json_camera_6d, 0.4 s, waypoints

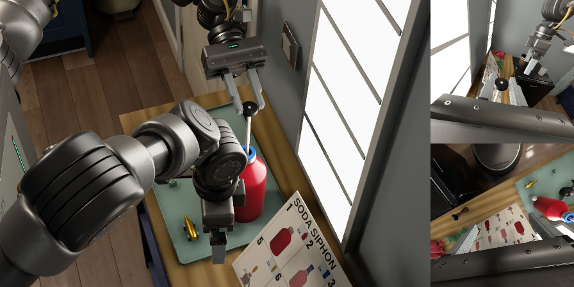R 0 136 1189, 0 60 80, -8 -80 60, 110. L 60 -71 1279, 28 90 -34, -96 22 -18, 29. Camera 2100, 0 -60 -80
{"right": {"position": [0.000, 0.136, 1.189], "rotation": [-0.997, 0.064, -0.048, -0.080, -0.799, 0.595], "gripper": 0.110}, "left": {"position": [0.060, -0.071, 1.279], "rotation": [0.088, -0.380, -0.921, -0.957, 0.224, -0.183], "gripper": 0.029}}

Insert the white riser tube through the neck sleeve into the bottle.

{"right": {"position": [0.000, 0.135, 1.189], "rotation": [-0.997, 0.063, -0.047, -0.079, -0.800, 0.595], "gripper": 0.110}, "left": {"position": [0.060, -0.018, 1.350], "rotation": [0.078, -0.370, -0.926, -0.957, 0.232, -0.173], "gripper": 0.025}}
